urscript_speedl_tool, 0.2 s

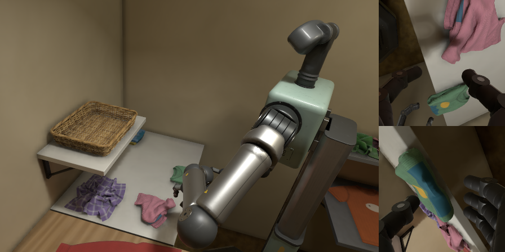R 234 1010 1046, -83 53 17, 38 76 -53, 56, tips 0 -38 145, 23 35 147, 0 36 146, -23 36 147. L 84 879 773, -24 93 28, -83 -35 43, 51, tips 0 35 145, 23 -102 129, 0 -33 147, -23 -102 129. Base. Camera 1833, 7 53 84, 99 -13 0

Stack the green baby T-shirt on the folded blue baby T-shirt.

speedl(in_tool([0.000, 0.002, 0.010, 0.01, 0.00, -0.66]), a=5) # right
rq_move(142) # right
set_thumb([0.000, 0.000, 0.000]) # right
set_index([0.000, 0.000, 0.000]) # right
set_middle([0.000, 0.000, 0.000]) # right
set_ring([0.000, 0.000, 0.000]) # right
speedl(in_tool([0.000, 0.000, 0.000, 0.00, 0.00, 0.00]), a=5) # left
rq_move(152) # left
set_thumb([0.000, 0.000, 0.000]) # left
set_index([0.000, 0.000, 0.000]) # left
set_middle([0.000, 0.000, 0.000]) # left
set_ring([0.000, 0.000, 0.000]) # left
set_base([0.000, 0.000, 0.00])
